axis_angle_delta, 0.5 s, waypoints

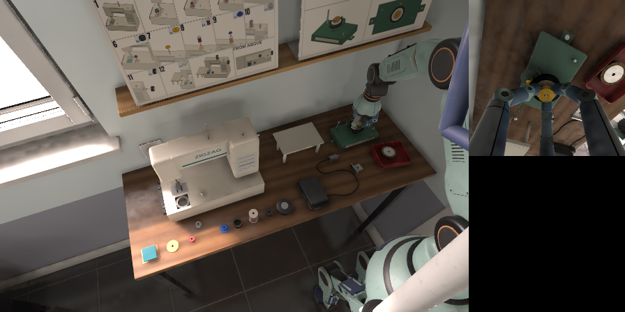R 510 -135 839, 0 0 -100, -100 7 0, 22, tips 0 -20 146, 16 9 147, -17 9 146. Base. Camera -41 505 1740, 53 -11 -84, -30 -95 -6

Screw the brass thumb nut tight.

position: 0.0 0.0 0.1; rotation: 0.00 0.00 1.00 52.0; gripper: 3.0; thumb: 0.0 -0.3 0.0; index: 0.5 0.3 0.0; middle: -0.2 0.2 0.0
base: 0.0 0.0 0.0
